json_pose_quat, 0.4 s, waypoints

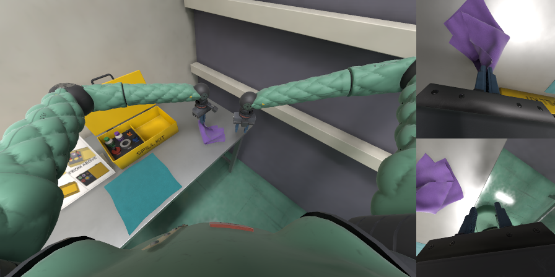R 661 -250 131, 0 0 -100, -17 -99 0, 40. L 758 -31 131, 0 0 -100, -65 76 0, 2. Base. Head -5 52. Camera 141 -10 752, 61 -5 -79, -9 -100 0
{"right": {"position": [0.661, -0.250, 0.131], "rotation": [0.001, -0.996, 0.085, 0.002], "gripper": 0.040}, "left": {"position": [0.758, -0.031, 0.131], "rotation": [0.001, -0.347, 0.938, 0.000], "gripper": 0.002}, "base": [0.000, 0.000, 0.000], "head": [-0.090, 0.905]}

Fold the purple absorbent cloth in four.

{"right": {"position": [0.689, -0.224, 0.127], "rotation": [0.002, -0.976, 0.216, 0.000]}, "left": {"position": [0.741, 0.001, 0.131], "rotation": [0.001, -0.103, 0.995, -0.001], "gripper": 0.000}, "base": [0.000, 0.000, -0.001]}
